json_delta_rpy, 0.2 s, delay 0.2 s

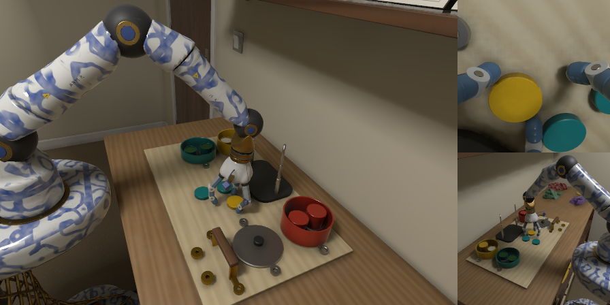R 536 -107 30, -13 3 -99, -24 97 7, 67, tips 0 -42 147, 36 21 147, -36 21 147. Base. Camera 242 -639 589, 39 74 -54, 90 -44 5

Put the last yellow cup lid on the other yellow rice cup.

{"arm": {"grip": 0.35, "thumb": {"thumb_x": 0.0, "thumb_y": 11.6, "thumb_z": -0.8}, "index": {"index_x": -10.3, "index_y": -6.1, "index_z": 0.0}, "middle": {"middle_x": 10.1, "middle_y": -6.5, "middle_z": -0.5}}}
